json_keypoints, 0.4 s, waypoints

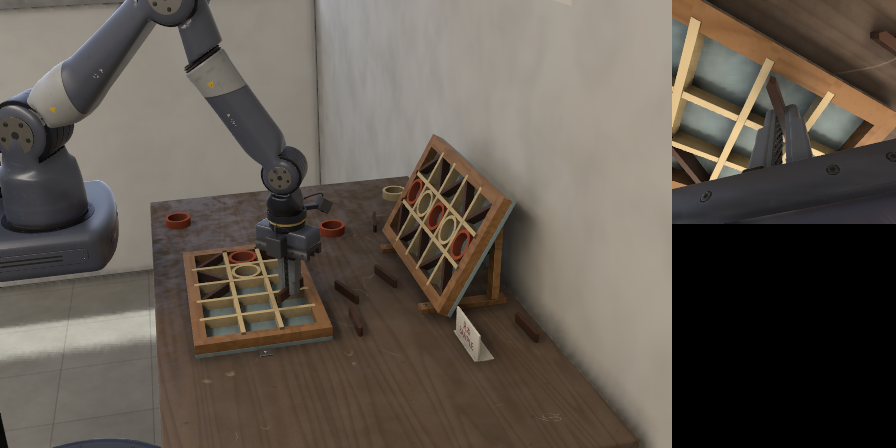R 477 -168 51, 0 0 -100, 71 -71 0, 7. Base. Camera 283 -1470 755, 19 89 -41, 98 -22 -2
{"arm": {"points": [477.0, -167.6, 171.3, 467.3, -158.4, 51.3, 486.3, -177.3, 51.3]}, "base": [0.0, 0.0, 0.000]}

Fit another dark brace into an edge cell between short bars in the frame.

{"arm": {"points": [477.5, -166.7, 162.6, 470.3, -159.8, 42.6, 484.5, -174.0, 42.7]}}
